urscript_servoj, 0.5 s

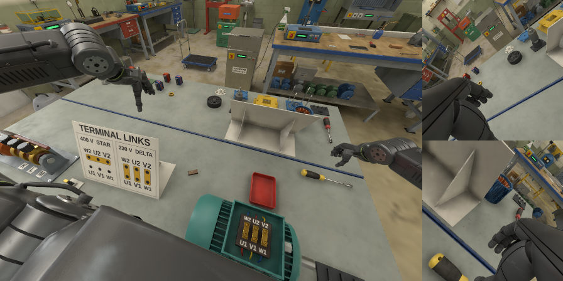R joints 76 60 -91 82 68 -45 30, 603 -367 173, -6 0 -100, 100 2 -6, 44, tips 13 12 104, 18 68 105, 3 68 105, -10 68 102, -24 69 92. L joints 8 109 3 125 83 -64 53, 443 369 404, 0 0 -100, -98 -21 0, 81, tips 13 10 103, 18 -89 104, 3 -90 105, -11 -90 102, -24 -88 86. Torso joints 814. Base. Camera 126 25 680, 61 21 -77, 33 -94 0
servoj([1.3265, 1.0498, -1.5945, 1.4304, 1.1875, -0.7838, 0.5245]) # right
rq_move(117) # right
set_thumb([0.013, 0.012, 0.104]) # right
set_index([0.018, 0.068, 0.105]) # right
set_middle([0.003, 0.068, 0.105]) # right
set_ring([-0.010, 0.068, 0.102]) # right
set_little([-0.024, 0.069, 0.092]) # right
servoj([0.1345, 1.9006, 0.0599, 2.1756, 1.4501, -1.1134, 0.9233]) # left
rq_move(0) # left
set_thumb([0.013, 0.010, 0.103]) # left
set_index([0.018, -0.089, 0.104]) # left
set_middle([0.003, -0.090, 0.105]) # left
set_ring([-0.011, -0.090, 0.102]) # left
set_little([-0.024, -0.088, 0.086]) # left
set_torso([0.814])
set_base([0.000, 0.000, 0.0000])

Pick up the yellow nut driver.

servoj([1.2087, 0.9613, -1.6690, 1.2836, 1.1175, -0.5952, 0.5900]) # right
rq_move(116) # right
set_thumb([0.013, 0.011, 0.104]) # right
servoj([0.1369, 1.9049, 0.0661, 2.1718, 1.4615, -1.1175, 0.9178]) # left
set_torso([0.811])
